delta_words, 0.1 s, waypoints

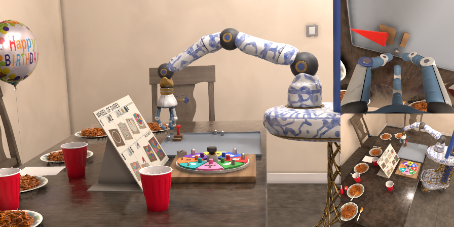R -31 459 2474, 0 100 0, -37 0 -93, 26, tips 0 -21 146, 18 10 146, -19 11 146. Base. Camera 1292, -1 16 99, 100 5 0

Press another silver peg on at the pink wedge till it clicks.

R left 4 up 2 ccw 8 close 1t500500500i500500500m501499500 B500500500
